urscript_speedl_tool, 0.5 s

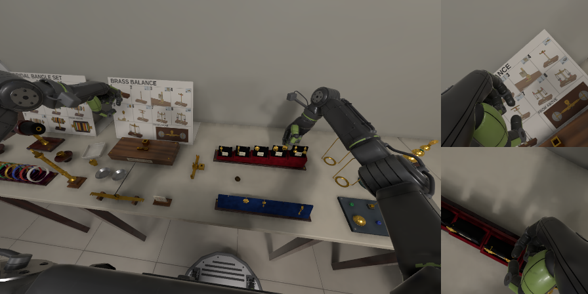R 276 457 425, -36 70 -61, 5 67 74, 0, tips 17 35 106, 19 54 108, 6 44 71, -10 40 63, -21 40 57. L -355 283 442, 11 93 36, -27 37 -89, 6, tips 18 -32 106, 18 -63 108, 6 -43 74, -10 -40 66, -22 -40 59. Base. Camera 553, 0 73 68, 100 0 0

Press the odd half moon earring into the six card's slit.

speedl(in_tool([-0.004, 0.002, 0.005, 0.00, 0.00, 0.00]), a=5) # right
rq_move(255) # right
set_thumb([0.000, 0.000, 0.000]) # right
set_index([0.000, 0.000, 0.000]) # right
set_middle([0.000, 0.000, 0.000]) # right
set_ring([0.000, 0.000, 0.000]) # right
set_little([0.000, 0.000, 0.000]) # right
speedl(in_tool([0.000, 0.000, 0.000, 0.00, 0.00, 0.00]), a=5) # left
rq_move(239) # left
set_thumb([0.000, 0.000, 0.000]) # left
set_index([0.000, 0.000, 0.000]) # left
set_middle([0.000, 0.000, 0.000]) # left
set_ring([0.000, 0.000, 0.000]) # left
set_little([0.000, 0.000, 0.000]) # left
set_base([0.000, 0.000, 0.000])
